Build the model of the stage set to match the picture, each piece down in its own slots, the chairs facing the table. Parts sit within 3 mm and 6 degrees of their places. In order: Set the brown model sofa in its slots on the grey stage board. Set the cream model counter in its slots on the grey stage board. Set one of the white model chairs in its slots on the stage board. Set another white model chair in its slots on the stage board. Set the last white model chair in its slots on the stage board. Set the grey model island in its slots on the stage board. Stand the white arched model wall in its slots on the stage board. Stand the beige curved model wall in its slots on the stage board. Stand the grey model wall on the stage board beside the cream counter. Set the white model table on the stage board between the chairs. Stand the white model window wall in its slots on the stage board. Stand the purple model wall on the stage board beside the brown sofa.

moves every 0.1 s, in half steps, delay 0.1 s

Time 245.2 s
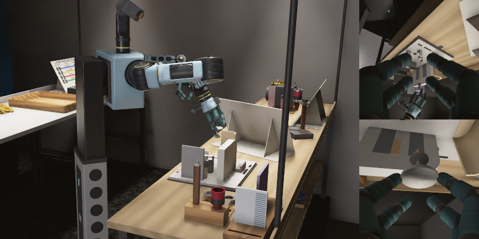C515 R548640756549586488522500597045t518470631i519531631m481519629r481482629e533565689 L512629866517581444596500528019t519517631i519482631m481483631r481517631e428581881

R436610604501444502500m500499500
R442618594503444501500t500510498i500484496
R448620581503446501500
R459614563503450501500t500509498i500485497
R469604544503458501500
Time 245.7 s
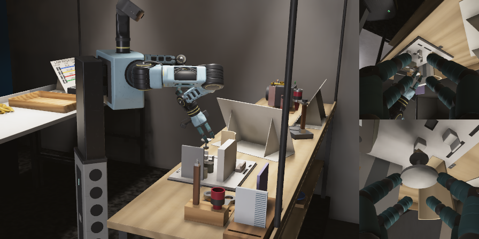C515 R538661775550586506488501599044t518470631i519531631m481518629r481483629e535575708 L512629866517581444596500528019t519517631i519482631m481483631r481517631e428581881

R480588527503470501500t500508498i500487497m500501500r500499500
R488570511501480502500m500502500r500498500
R493546504
Rt500509499i500485497m500499500r500501500
Rt500511498i500482496m500496499r500504499
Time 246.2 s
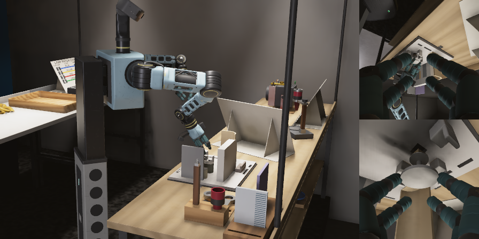C515 R535675780548586514471500596044t518470631i519531631m481519629r481481629e534584715 L512629866517581444596500528019t519517631i519482631m481483631r481517631e428581881

Rt500512497i500480495m500494498r500506498
Rt500512498i500481496m500496499r500504499
Rt500510498i500483496m500499500r500501500
Rt500509499i500484497m500502501r500498501
Rt500508499i500486497m500504501r500496501
Rt500507499i500487497m500505501r500495501
R500500496i500488498m500505501r500495501
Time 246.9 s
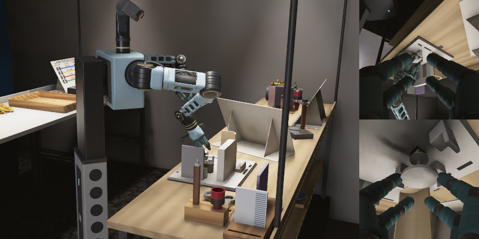C515 R534676780548587515471500596044t518471631i519531631m481516628r481484628e534585715 L512629866517581444596500528019t519517631i519482631m481483631r481517631e428581881

Rt500507499
Rt500509498i500486497m500499500r500501500
Rt500510498i500483496m500496499r500504499
Rt500511498i500481496m500494499r500505499
R499498498i500482496m500496499
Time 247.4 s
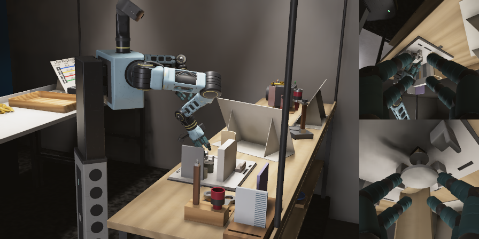C515 R535676780548587515471500596044t518471631i519531631m481518629r481482629e534585715 L512629866517581444596500528019t519517631i519482631m481483631r481517631e428581881

Rt500510498i500483496m500499500r500501500
R499500498502498499500t500508498i500486497m500503500r500497500
R500504496504496498500t500507499i500488498m500505501r500495501
R500506496504494498500i500489498m500505501r500495501
R500506496i500487498m500502501r500498501
R498506496t500510498i500483496m500497499r500503499
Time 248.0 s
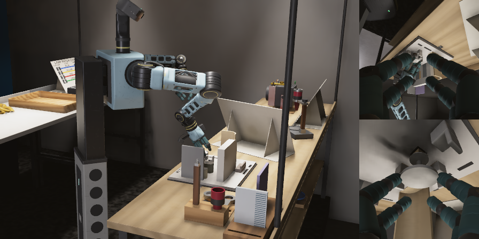C515 R535677780548586516469499595045t518470631i519531631m481520629r481480629e534585714 L512629866517581444596500528019t519517631i519482631m481483631r481517631e428581881

R499506498t500512497i500481495m500494498r500506498
hold
Ri500482496
Rt500510498i500483496m500501500r500500501
R498500496t500509498i500485496m500503501r500498501
Rt500508499i500486497r500497502
Rm500503501r500497501
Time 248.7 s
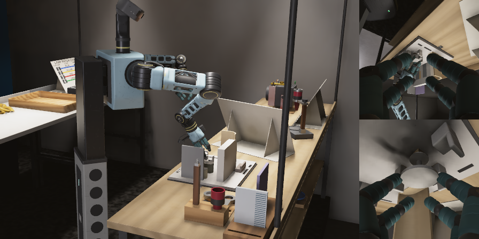C515 R535678780548586517468499595044t518471631i519531631m481516628r481485628e534585714 L512629866517581444596500528019t519517631i519482631m481483631r481517631e428581881

hold
R499500498
R499502498
R499506498
hold
R498508496
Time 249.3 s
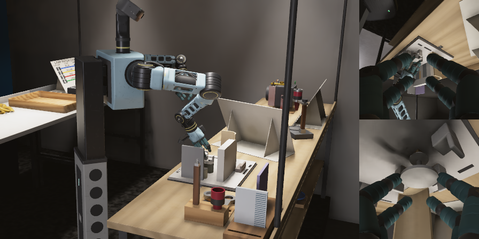C515 R535678780548586517468499595044t518470631i519531631m481518628r481482629e534586714 L512629866517581444596500528019t519517631i519482631m481483631r481517631e428581881

R498506496
R501508497
R501506497
hold
hold
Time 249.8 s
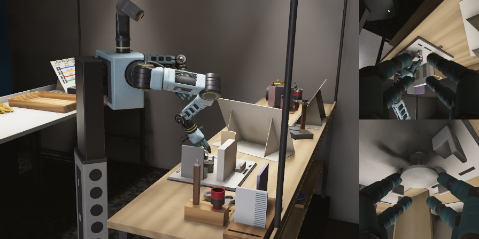C515 R535680780548586517468499595045t518470631i519531631m481518628r481482629e533587714 L512629866517581444596500528019t519517631i519482631m481483631r481517631e428581881

hold
Rt500507499i500489498m500499500r500501500
Rt500502500i500496500m500499500r500501500
Rt500499500i500501500m500501500r500499500
R499498498t500497500i500503500m500504500r500496500
Rt500495500i500505500m500506501r500494501
Rt500489500i500511500m500517502r500482502
Rt500493500i500508500m500517502r500483502
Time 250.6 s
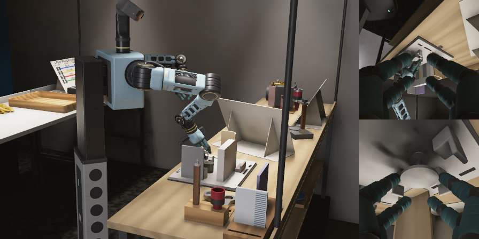C515 R535680780548586517468499595050t518467631i519534631m481521629r481480629e533587714 L512629866517581444596500528019t519517631i519482631m481483631r481517631e428581881

R498494496i500503500r500485501
R493480495m500508501
R486458492t500501500
R475428488
R467400486
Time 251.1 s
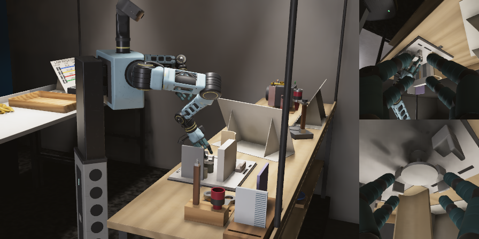C515 R534678779548586517468499595063t518460631i519540631m481537631r481462631e534585714 L512629866517581444596500528019t519517631i519482631m481483631r481517631e428581881

R460378485m500501500
R462368480503504501500
R480382472506516503500
R507404459513532507500 L498498496500500500500
R543430442521550509500
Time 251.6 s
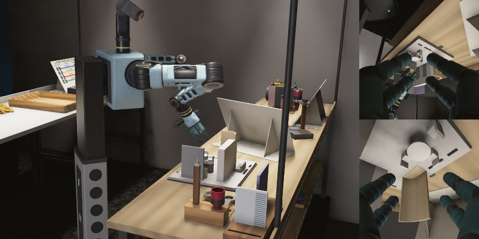C515 R528656777548586518470497595063t518461631i519540631m481539631r481462631e535573708 L512629866517581444596500528019t519517631i519482631m481483631r481517631e428581881

R572448424526564511500
R591460411530572513500
R597468403532576512500
R598474396534576511500
R593476392533578509500
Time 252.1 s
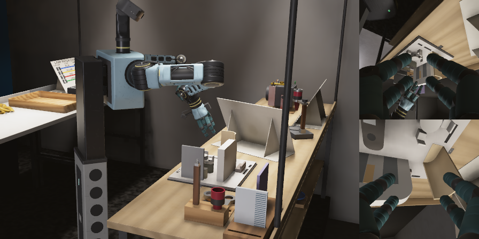C515 R540646763547587513509480598063t518461631i519540631m481539631r481462631e533569688 L512629866517581444596500528019t519517631i519482631m481483631r481517631e428581881

R588480386533578509500
R581482382533578509500
R574486377532578508500
R567486372532578508500
R558488368532578505500
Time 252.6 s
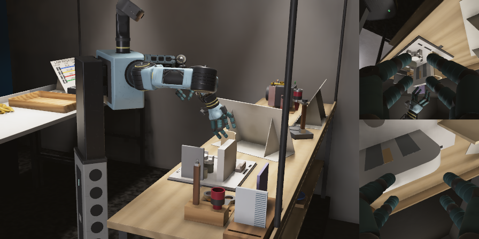C515 R557642742546588508556463574063t518461631i519540631m481539631r481462631e523572665 L512629866517581444596500528019t519517631i519482631m481483631r481517631e428581881

R551488365532578505500
R540490362531580503500
R532490359531580503500
R522492358530580502500
R514492355530578502500
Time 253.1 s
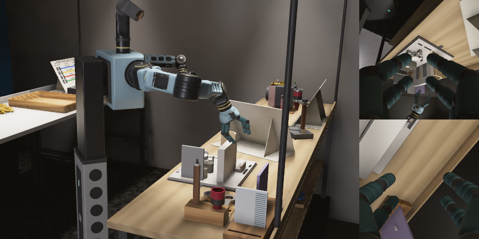C515 R567640717546589504585455527063t518461631i519540631m481539631r481462631e507575649 L512629866517581444596500528019t519517631i519482631m481483631r481517631e428581881

R505494356530578502500
R500494354530578502500
R494496355530580500500e408524469
R489498355530580500500
R483498357530580497500
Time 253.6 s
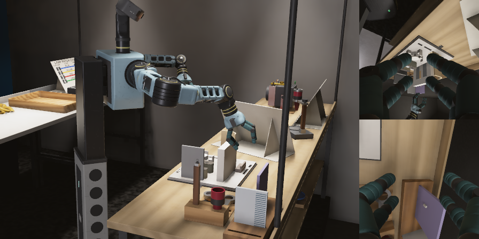C515 R569639689545589498586456472063t518461631i519540631m481539631r481462631e489579639 L512629866517581444596500528019t519517631i519482631m481483631r481517631e428581881

R478500359530580497500
R475502359529580495500e417522491
R472502358529580495500e425522496
R470504359528578494500e429526500
R469506360528578494500e436528503
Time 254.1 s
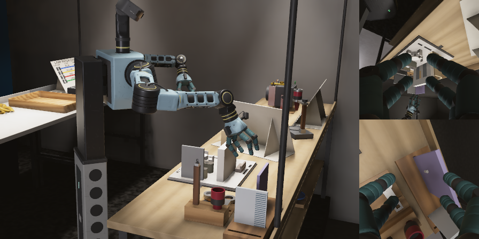C515 R566639662544589493557466425063t518461631i519540631m481539631r481462631e471583636 L512629866517581444596500528019t519517631i519482631m481483631r481517631e428581881

R469508360527578492500
R467510361529580491500
R469514360529580491500e463520507
R471516363526578490500e474524507
R477522371525572491500
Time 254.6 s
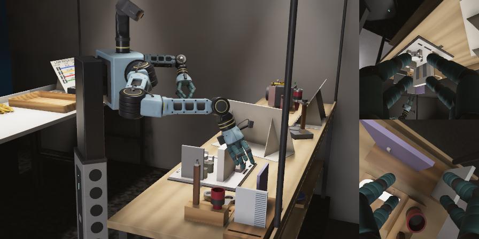C515 R561640635544589488509482402063t518461631i519540631m481539631r481462631e460588637 L512629866517581444596500528019t519517631i519482631m481483631r481517631e428581881

R483528386522566490500
R493534408518556492500
R500534434514544492500
R503524460509530495500
hold
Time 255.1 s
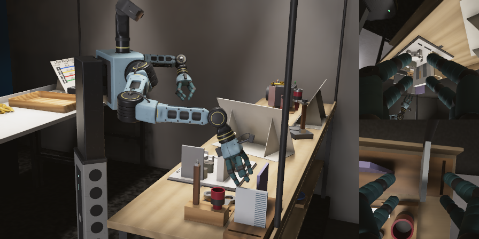C515 R558646614542589484467498406063t518461631i519540631m481539631r481462631e460591637 L512629866517581444596500528019t519517631i519482631m481483631r481517631e428581881

R501504493
R499500498499502498500
hold
hold
R507514501t500506500i500495500m500494500r500506500e510508501
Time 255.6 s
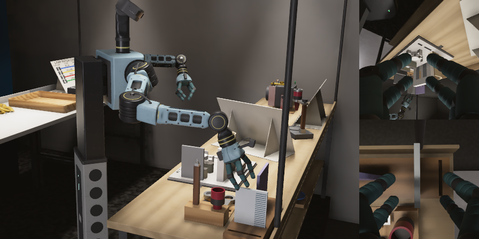C515 R559648611542589482461500408063t518461631i519540631m481539631r481462631e461591637 L512629866517581444596500528019t519517631i519482631m481483631r481517631e428581881

R515532499t500512500i500489500m500488500r500512500
R523546496t500512500i500488500m500488500r500512500
R526552493t500512500i500488500m500488500r500512500
R523548492t500505500i500494500m500494500r500505500
R517540493t500505500i500494500m500494500r500505500
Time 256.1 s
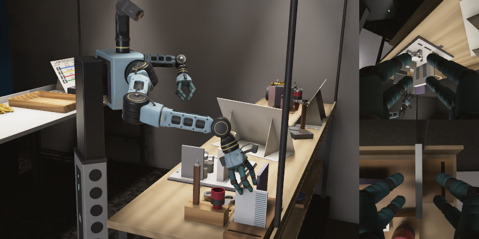C515 R562654611542589482461500408039t518474631i519529632m481527631r481473631e465592637 L512629866517581444596500528019t519517631i519482631m481483631r481517631e428581881

R509524495t500503499i500496499m500496499r500503499
R504512498t500507498i500489497m500490497r500510497
Rt500501500i500497500m500499500r500502500
hold
hold
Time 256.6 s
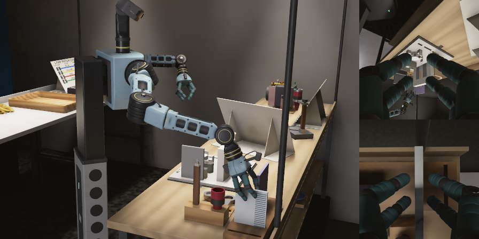C515 R564659610542589482461500408022t518481630i519519630m481518630r481481630e469592637 L512629866517581444596500528019t519517631i519482631m481483631r481517631e428581881

hold
Ri500501500
hold
R496498502
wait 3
Rt500505500i500495500m500495500r500505500
R498498501
Rt500505500i500495500m500495500
Rt500505500i500494500m500495500r500505500
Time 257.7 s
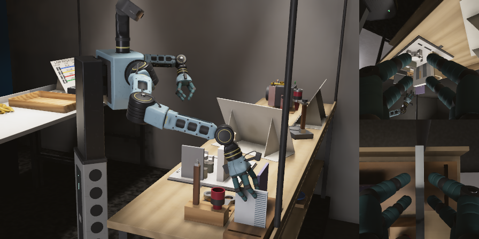C515 R564659610542589482461500408020t518482631i519519631m481518631r481482631e469592637 L512629866517581444596500528019t519517631i519482631m481483631r481517631e428581881

Rt500505500i500495500m500495500r500505500
Rt500505500i500495500m500495500
Rt500505500i500494500m500495500r500505500
Ri500494500m500495500r500505500
Rt501500500i500499500m500500499r500505500
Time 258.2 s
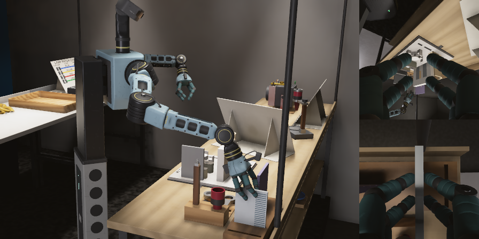C515 R564659610542589482461500408008t518489631i519512632m481513631r481488631e469592637 L512629866517581444596500528019t519517631i519482631m481483631r481517631e428581881

Rt500507497i500490496m500490496r500508497
Rt500518490i500474485m500474485r500524486
Rt500527484i500462473m500462474r500535474
R498494501t500528482i500460469m500460470r500537471
R496476502t500526483e494504501
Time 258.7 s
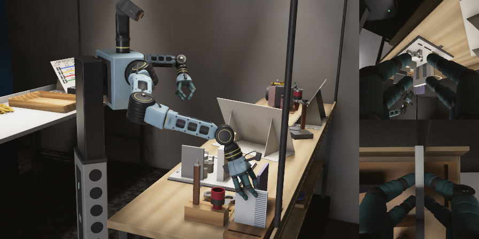C515 R564659610542589482461500408003t518491630i519510631m481511631r481491630e469592637 L513629866517581444596500528019t519517631i519482631m481483631r481517631e428581881

R496454502m500461471r500536472e491502500
R496422502e484498500
R498392501t500526484e487490498
R498364501e491484496
R496346502e500482496
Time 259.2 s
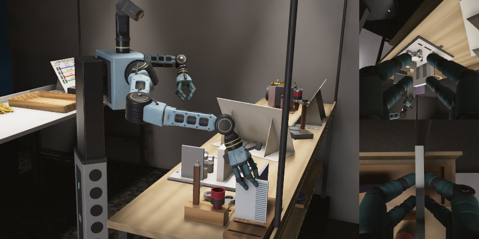C515 R564648610542589482461500408003t518491630i519510631m481510631r481491630e467592637 L512629866517581444596500528019t519517631i519482631m481483631r481517631e428581881

R499340510e509478495
R505342525e516476496
R517360559502500499500e528476496
R527382595e538478498
R536406624504500498500
